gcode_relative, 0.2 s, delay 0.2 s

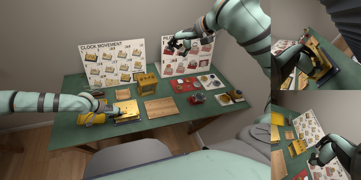R 417 -261 372, 0 0 -100, 86 50 0, 12, tips 14 22 90, 14 56 92, 6 36 62. L 316 35 90, 1 -8 -100, 0 100 -8, 6, tips 15 -26 89, 15 -51 92, 5 -38 53. Base. Head -12 53. Camera 74 -16 653, 57 -12 -81, -21 -98 0

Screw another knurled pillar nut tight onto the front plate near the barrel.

T1 G91 G1 X0.2 Y-0.3 Z-0.2
T2 G91 G1 X1.9 Y-1.4 Z-1.1 A0.9 B-0.6 C-14.4 S0.0
